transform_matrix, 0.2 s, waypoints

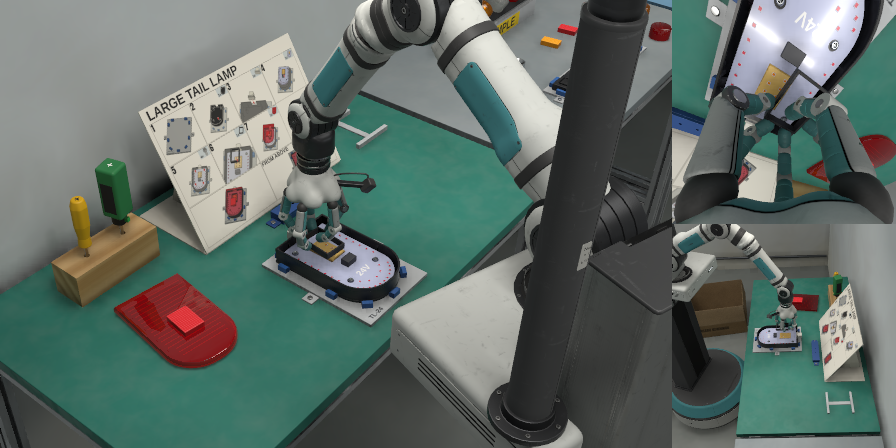R 619 46 82, -2 1 -100, 7 100 1, 39, tips 0 -30 147, 15 -5 141, 19 25 146, -12 17 143, -20 -7 143. Base. Camera -496 745 1140, 65 -44 -62, -55 -84 2
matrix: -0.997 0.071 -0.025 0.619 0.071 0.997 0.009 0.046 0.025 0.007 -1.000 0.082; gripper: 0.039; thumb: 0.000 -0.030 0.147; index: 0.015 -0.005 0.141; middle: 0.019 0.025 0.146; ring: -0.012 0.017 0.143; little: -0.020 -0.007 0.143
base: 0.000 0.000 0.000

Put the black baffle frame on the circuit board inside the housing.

matrix: -1.000 -0.008 -0.022 0.637 -0.008 1.000 0.004 0.029 0.022 0.004 -1.000 0.069; gripper: 0.024; thumb: 0.000 -0.019 0.142; middle: 0.010 0.010 0.139; ring: -0.009 0.017 0.142; little: -0.015 -0.008 0.142
